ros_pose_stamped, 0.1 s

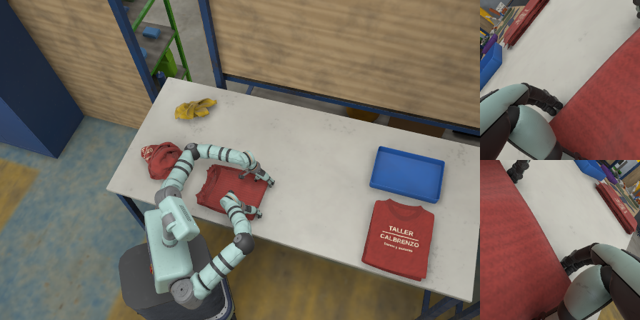R 459 127 855, -6 2 -100, 95 -31 -7, 70, tips 13 -2 105, 18 81 106, 3 80 105. L 573 279 856, -5 4 -100, -81 59 7, 70, tips 12 2 104, 18 -80 106, 3 -81 105. Base. Camera 355 -743 2877, 6 51 -86, 96 -27 -9
right_pose: {position: {x: 0.4588, y: 0.1266, z: 0.8549}, orientation: {x: -0.808, y: -0.589, z: 0.019, w: 0.027}}
right_gripper: {position: 0.0702}
right_thumb: {thumb_x: 0.0126, thumb_y: -0.0024, thumb_z: 0.1045}
right_index: {index_x: 0.0178, index_y: 0.0808, index_z: 0.1057}
right_middle: {middle_x: 0.0034, middle_y: 0.0800, middle_z: 0.1053}
left_pose: {position: {x: 0.5729, y: 0.2787, z: 0.8563}, orientation: {x: 0.454, y: -0.890, z: -0.030, w: 0.013}}
left_gripper: {position: 0.0701}
left_thumb: {thumb_x: 0.0122, thumb_y: 0.0022, thumb_z: 0.1044}
left_index: {index_x: 0.0182, index_y: -0.0803, index_z: 0.1056}
left_middle: {middle_x: 0.0033, middle_y: -0.0807, middle_z: 0.1055}
base: {forward: 0.0000, left: 0.0000, turn_left: 0.000}

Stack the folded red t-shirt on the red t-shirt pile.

right_pose: {position: {x: 0.4588, y: 0.1268, z: 0.8541}, orientation: {x: -0.808, y: -0.589, z: 0.020, w: 0.026}}
right_gripper: {position: 0.0695}
right_thumb: {thumb_x: 0.0126, thumb_y: -0.0024, thumb_z: 0.1047}
right_index: {index_x: 0.0178, index_y: 0.0818, index_z: 0.1057}
right_middle: {middle_x: 0.0034, middle_y: 0.0789, middle_z: 0.1052}
left_pose: {position: {x: 0.5727, y: 0.2787, z: 0.8554}, orientation: {x: 0.454, y: -0.890, z: -0.029, w: 0.014}}
left_gripper: {position: 0.0692}
left_thumb: {thumb_x: 0.0134, thumb_y: 0.0002, thumb_z: 0.1054}
left_index: {index_x: 0.0182, index_y: -0.0799, index_z: 0.1055}
left_middle: {middle_x: 0.0034, middle_y: -0.0802, middle_z: 0.1054}
